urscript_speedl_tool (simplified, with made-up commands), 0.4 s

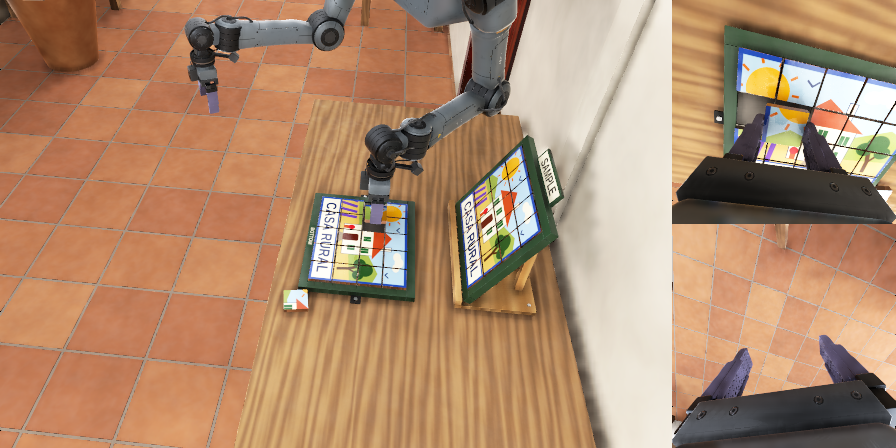R -349 931 1450, 0 100 0, 41 0 -91, 94. L 133 974 1030, 0 100 0, -7 0 -100, 54. Base. Camera 1873, 2 71 71, 100 -3 0

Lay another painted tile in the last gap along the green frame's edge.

right: speedl(in_tool([0.000, 0.000, 0.000, 0.00, 0.00, 0.00]), a=5)
right: rq_move(0)
left: speedl(in_tool([0.000, -0.103, 0.024, -0.01, 0.00, 0.05]), a=5)
left: rq_move(135)
set_base([0.000, 0.000, 0.000])
